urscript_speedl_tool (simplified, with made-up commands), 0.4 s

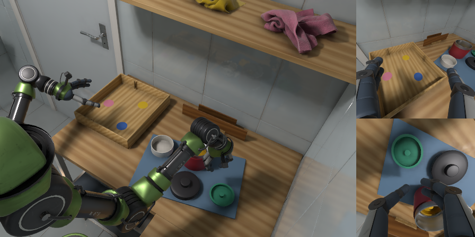R 189 942 623, 0 100 0, -98 0 -19, 21, tips 0 -20 145, 12 19 146, -12 19 146. L -323 843 900, 81 45 39, 43 0 -90, 126, tips 0 75 145, 12 -74 147, -12 -74 147. Base. Camera 1071, 3 74 68, 100 -5 0

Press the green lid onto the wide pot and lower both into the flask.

right: speedl(in_tool([0.112, -0.038, 0.070, 0.00, 0.00, 0.00]), a=5)
right: rq_move(212)
right: set_thumb([0.000, 0.000, 0.000])
right: set_index([0.000, 0.000, 0.000])
right: set_middle([0.000, 0.000, 0.000])
left: speedl(in_tool([0.000, 0.000, 0.000, 0.00, 0.00, 0.00]), a=5)
left: rq_move(0)
left: set_thumb([0.000, 0.000, 0.000])
left: set_index([0.000, 0.000, 0.000])
left: set_middle([0.000, 0.000, 0.000])
set_base([0.000, 0.000, 0.000])
